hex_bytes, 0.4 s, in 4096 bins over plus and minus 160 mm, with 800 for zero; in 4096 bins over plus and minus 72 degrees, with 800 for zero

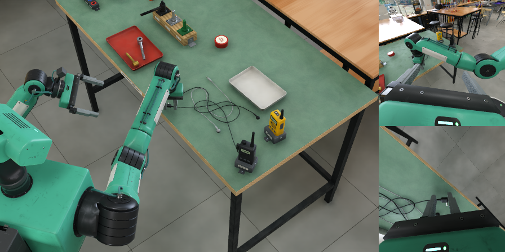R -126 1561 1344, 0 100 8, -100 0 4, 29. L -358 1322 1180, 90 43 2, -9 24 -97, 110. Camera 2446, -3 78 62, 100 3 0

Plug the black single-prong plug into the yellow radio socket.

83967E5708978CE740CDF8018037FB800800800000
